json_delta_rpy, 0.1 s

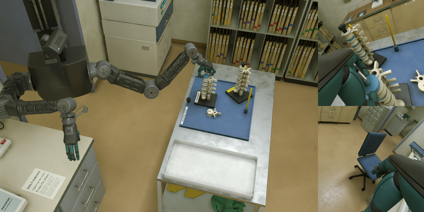R 592 72 326, 3 2 -100, 99 -12 3, 96, tips 15 -12 123, 21 106 124, 4 106 125, -13 107 122. L 117 888 217, 13 -2 -99, -9 -100 0, 20, tips 17 -22 107, 17 -70 108, 6 -44 63, -10 -42 56. Base. Camera 1598 290 1604, -68 13 -72, 21 98 -2

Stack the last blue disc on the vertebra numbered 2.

{"left": {"position": {"x": 0.1, "y": 0.0, "z": -0.4}, "grip": 0.05}}
